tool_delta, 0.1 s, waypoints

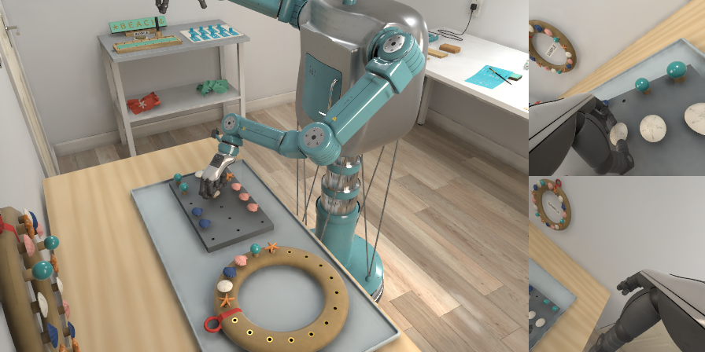R -225 285 1232, 0 100 0, -89 0 -45, 96, tips 15 -12 123, 21 106 124, 4 106 125. L -154 788 1027, -1 100 -1, 53 2 85, 17, tips 17 -23 106, 18 -68 108, 7 -43 70. Base. Camera 820, 0 57 82, 100 0 0

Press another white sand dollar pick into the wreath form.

R500500500500501500500 L500500480499500499485t500498499i500503499m500500496 B501501500
